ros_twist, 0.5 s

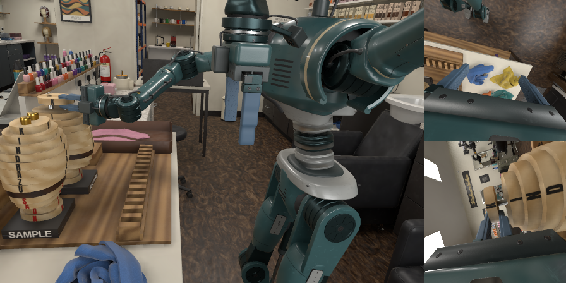R 701 -159 1102, 94 -35 0, 0 1 -100, 17. L 292 335 1191, 0 0 -100, 0 100 0, 110. Base. Camera 399 786 1324, -14 -93 -34, -99 13 6

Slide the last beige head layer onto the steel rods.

right_twist: {linear: {x: 0.000, y: 0.000, z: 0.003}, angular: {x: 0.00, y: 0.00, z: 0.00}}
right_gripper: {position: 0.032}
left_twist: {linear: {x: 0.000, y: 0.000, z: 0.000}, angular: {x: 0.00, y: 0.00, z: 0.00}}
left_gripper: {position: 0.110}
cmd_vel: {linear: {x: 0.000, y: 0.000}, angular: {z: 0.000}}
